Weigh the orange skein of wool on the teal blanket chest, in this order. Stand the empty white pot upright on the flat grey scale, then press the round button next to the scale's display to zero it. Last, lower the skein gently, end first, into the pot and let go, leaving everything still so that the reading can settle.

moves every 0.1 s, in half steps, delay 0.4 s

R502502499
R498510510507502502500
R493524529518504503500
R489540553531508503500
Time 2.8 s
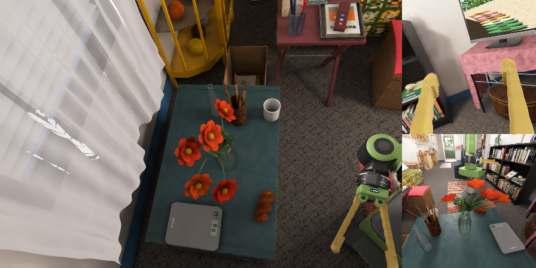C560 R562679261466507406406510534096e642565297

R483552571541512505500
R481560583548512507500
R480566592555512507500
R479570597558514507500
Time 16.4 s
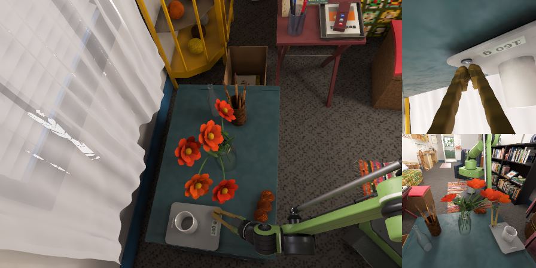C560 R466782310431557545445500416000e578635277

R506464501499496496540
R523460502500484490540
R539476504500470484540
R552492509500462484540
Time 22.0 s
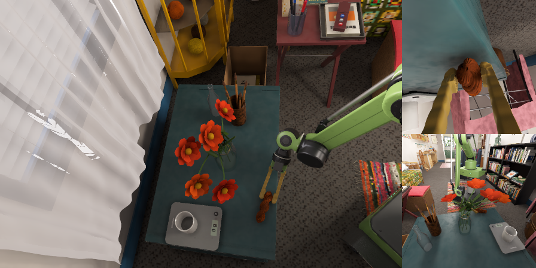C560 R520785322467564430590500457032e596633335

R456446440548498515500
R452458436554496518500
R452460436557496518500
R449462438558494514500
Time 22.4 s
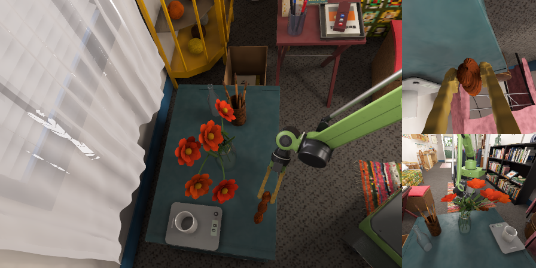C560 R516772318466573440591508459031e599615325

R445460439560494513500
R439456444559492511500
R434452451559492508500
R426448460558490501500
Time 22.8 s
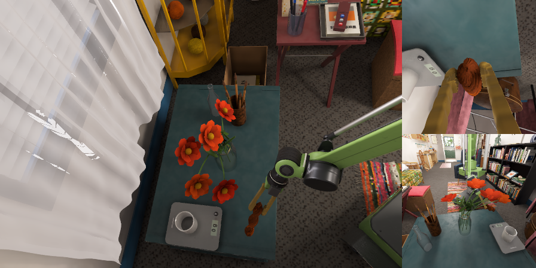C560 R507765306460585467590530468031e600603308

R415446472557490497500
R405446485555490491500
R397448494549490488500
R394452504546490483500
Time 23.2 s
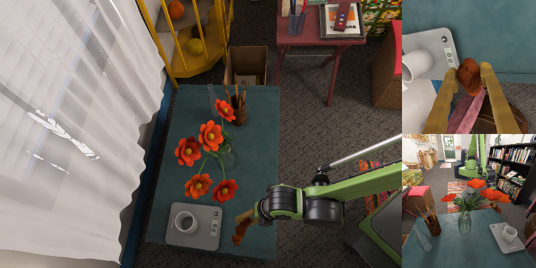C560 R494755296457590501590543490031e602594287

R394458513540492480500
R396462519539492478500
R400464520535492476500
R407468520529492479500
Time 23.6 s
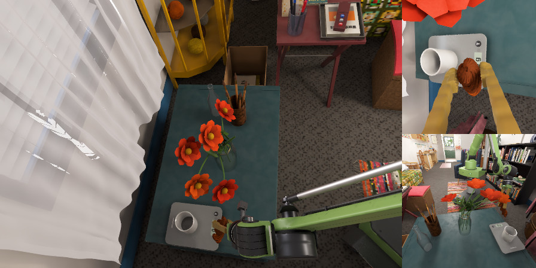C560 R471743294465587534594532514031e598598272

R418474521526492481500
R436488517521492485500
R453506513517494489500
R474514509511496494500
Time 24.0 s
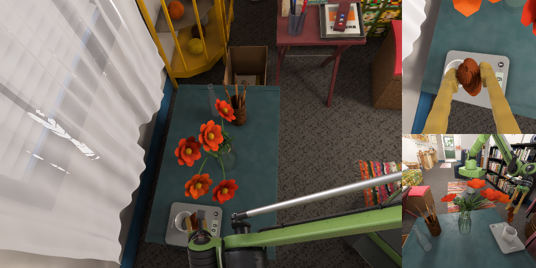C560 R450735298478582553596511524031e587615268

R490510503
hold
hold
hold
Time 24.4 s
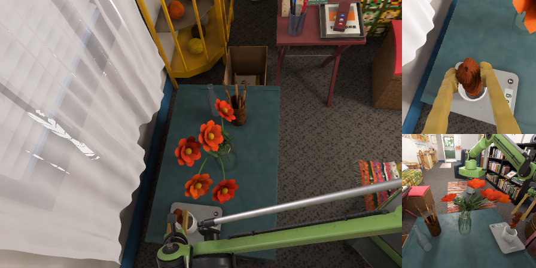C560 R440734301483578561596499528031e581627267

R499510498
R497522500
R497534500
R499538498
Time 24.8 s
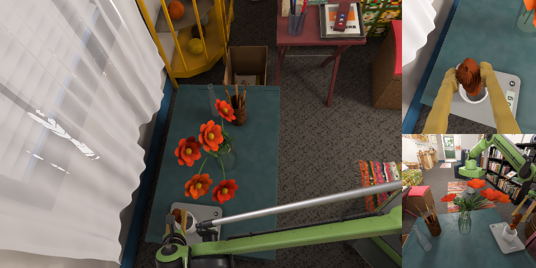C560 R439735301483577561596499529031e580630266

R499542498
R502544499
R502544499
R502542499
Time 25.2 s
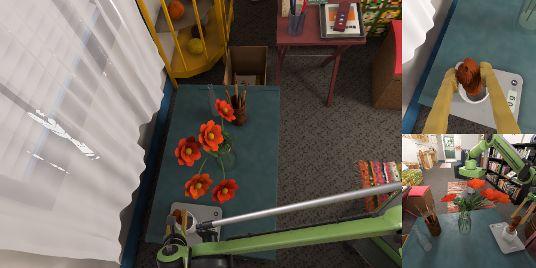C560 R439741301483577561596499529031e578635266

R502542499
R503540500
R502536499
R502532499
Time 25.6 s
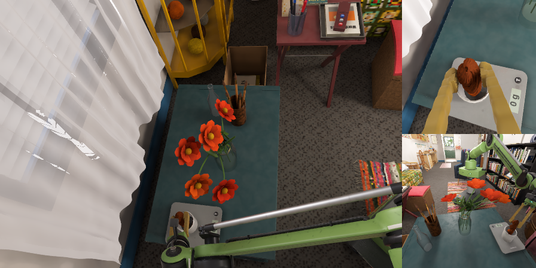C560 R439749301482577561596499529031e577639266

R502524499
R502518499
hold
hold
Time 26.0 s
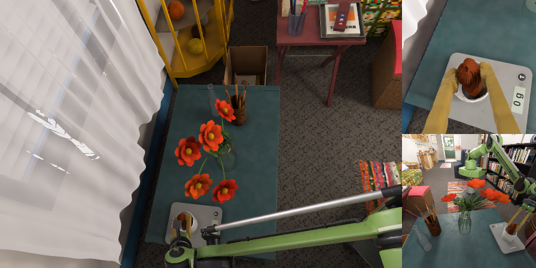C560 R439758301483577561596499529031e575646266

hold
R500504500500500500540
R500502500500500500540
R500502500500500500540
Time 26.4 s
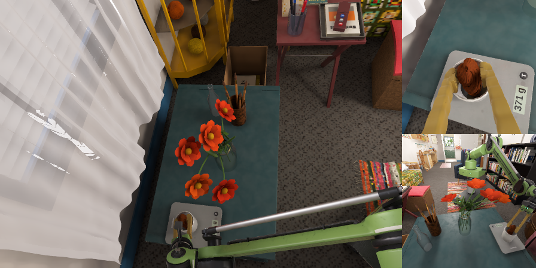C560 R439760301482577562596499529031e574647266

R501502502500500500540
R502500499500500500540
R502500499500500500534
hold
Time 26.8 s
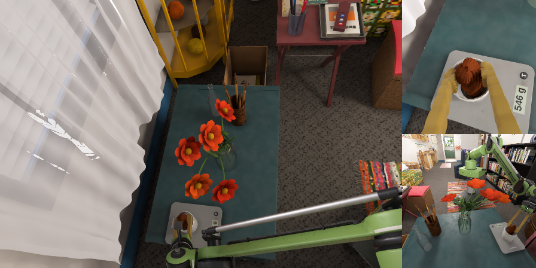C560 R439760301483577562596499529040e574648266

hold
hold
hold
R502496499
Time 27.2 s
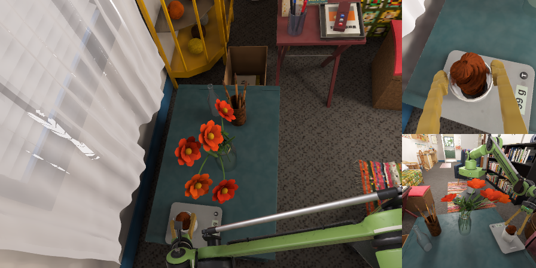C560 R439760301483577562596498529075e574648266

R504484489
R507470476
R509454464
R511442457
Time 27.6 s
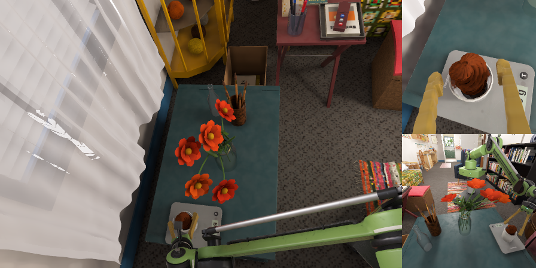C560 R439760301483577562596498529082e574648266

R515434452
R515432452
R513438456
R512444464
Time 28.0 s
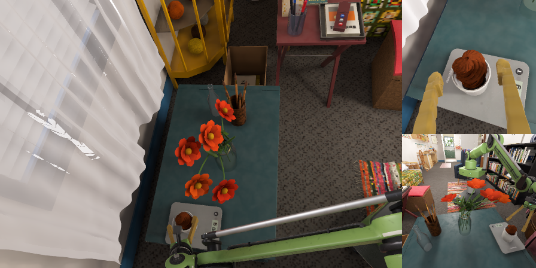C560 R440751295483577562596499529082e577640263

R510454471
R509464477
R505482488
R502494496
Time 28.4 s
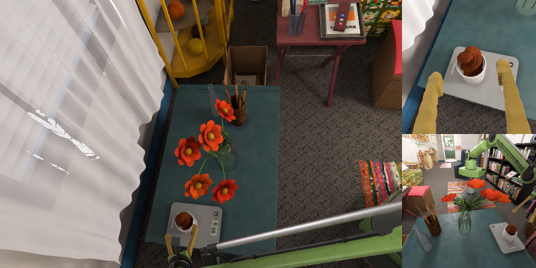C560 R443738286483577562596499529082e580630259

hold
hold
hold
hold
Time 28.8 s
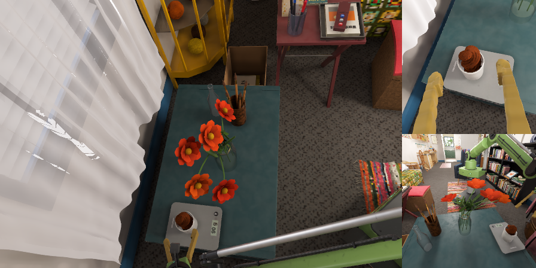C560 R444733283483577562596498529082e582627257

hold
hold
hold
hold
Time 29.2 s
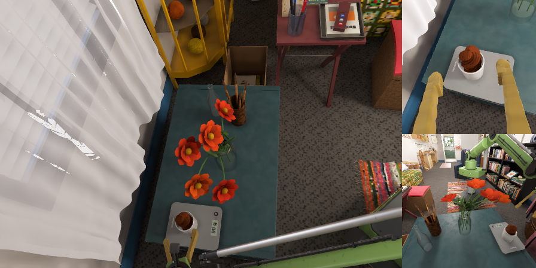C560 R444733283483577562596498529082e582627257

hold
hold
hold
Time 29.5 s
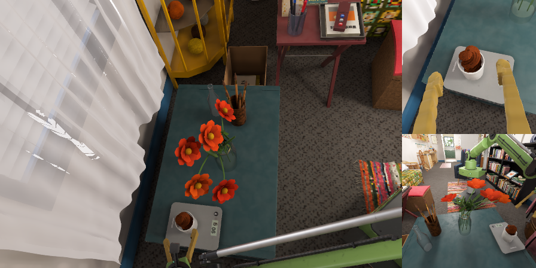C560 R444733283483577562596498529082e582627257

hold
hold
hold
hold
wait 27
done
